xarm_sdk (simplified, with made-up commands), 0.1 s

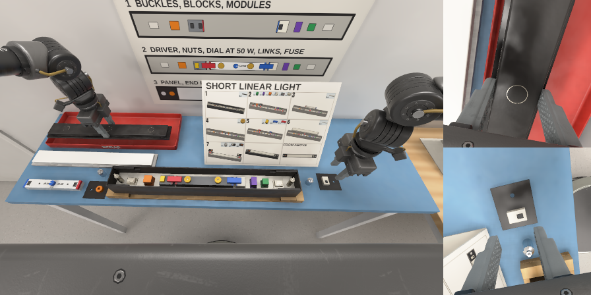R 391 -365 947, 0 0 -100, -100 3 0, 39. L 572 424 926, -1 0 -100, 100 -3 -1, 49. Base. Head 0 57. Camera 121 0 1499, 54 0 -84, 0 -100 0
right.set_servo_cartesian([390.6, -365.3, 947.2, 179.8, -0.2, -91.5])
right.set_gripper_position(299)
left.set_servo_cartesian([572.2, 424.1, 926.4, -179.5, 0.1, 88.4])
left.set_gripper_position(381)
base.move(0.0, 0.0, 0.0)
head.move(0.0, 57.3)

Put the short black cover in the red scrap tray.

right.set_servo_cartesian([389.9, -365.6, 947.2, 179.8, -0.2, -91.5])
left.set_servo_cartesian([572.4, 422.6, 920.9, -179.8, 0.0, 88.4])
left.set_gripper_position(314)
base.move(0.2, 0.0, 0.0)
